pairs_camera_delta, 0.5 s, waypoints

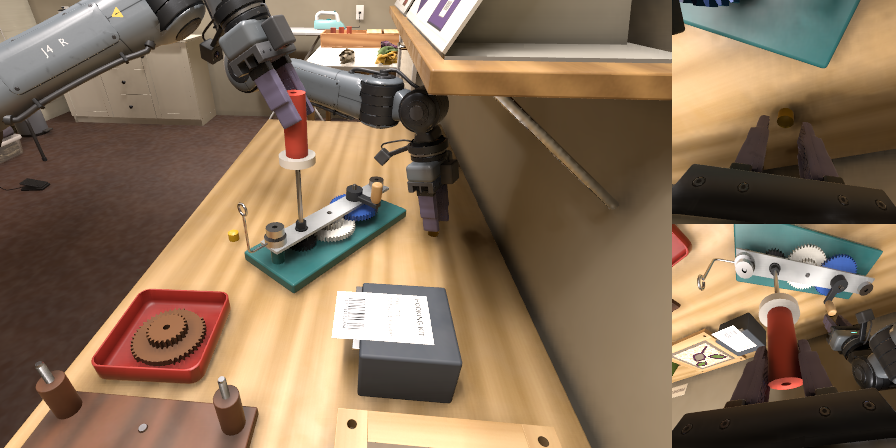R -57 -158 525, 47 82 33, 34 -51 79, 35. L 191 -9 705, 21 90 39, 59 -43 68, 36. Base. Camera 409, 0 -84 -54

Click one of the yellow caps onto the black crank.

R: position x=-1 y=+24 z=+16 grip=-35 | L: position x=+0 y=+15 z=+10 rotation rx=+0.0 ry=+0.4 rz=+0.3 grip=-36 | base forward=+0 left=+0 turn_left=+0.0
